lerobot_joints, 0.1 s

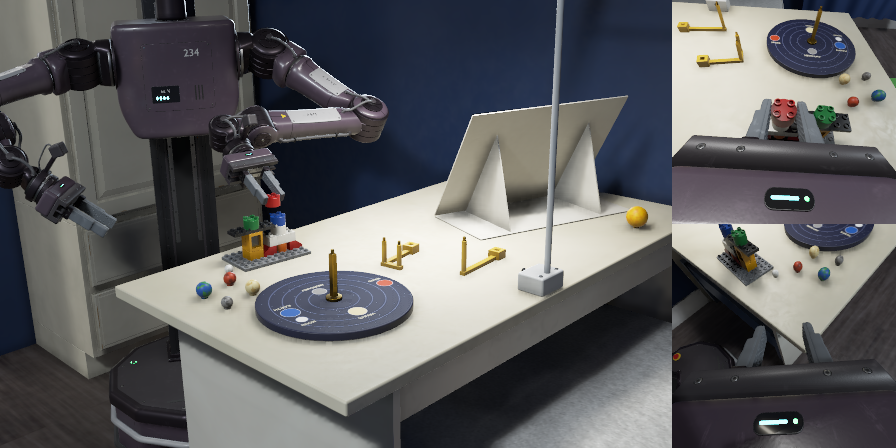R joints 66 64 -72 92 -48 30 -132, 557 -187 111, 22 79 -58, 96 -26 0, 45. L joints 48 45 -73 128 -13 -102 -76, 498 148 121, 80 34 -50, 40 -92 1, 30. Torso joints 623. Base. Camera 2162 -105 604, -93 22 -31, 24 97 -3
{"right_j1.pos": 66.3, "right_j2.pos": 64.4, "right_j3.pos": -71.8, "right_j4.pos": 92.0, "right_j5.pos": -48.3, "right_j6.pos": 30.4, "right_j7.pos": -131.7, "right_grip.pos": 41, "left_j1.pos": 47.6, "left_j2.pos": 45.4, "left_j3.pos": -73.4, "left_j4.pos": 128.3, "left_j5.pos": -13.3, "left_j6.pos": -101.7, "left_j7.pos": -75.9, "left_grip.pos": 27, "t1.pos": 623.2, "forward.pos": 0.0, "left.pos": 0.0, "turn_left.pos": 0.0}

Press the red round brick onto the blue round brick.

{"right_j1.pos": 66.3, "right_j2.pos": 64.5, "right_j3.pos": -71.8, "right_j4.pos": 92.0, "right_j5.pos": -48.3, "right_j6.pos": 30.4, "right_j7.pos": -131.6, "right_grip.pos": 41, "left_j1.pos": 47.9, "left_j2.pos": 45.9, "left_j3.pos": -73.2, "left_j4.pos": 126.3, "left_j5.pos": -13.5, "left_j6.pos": -99.3, "left_j7.pos": -75.8, "left_grip.pos": 0, "t1.pos": 623.2, "forward.pos": 0.2, "left.pos": -0.1, "turn_left.pos": 0.0}
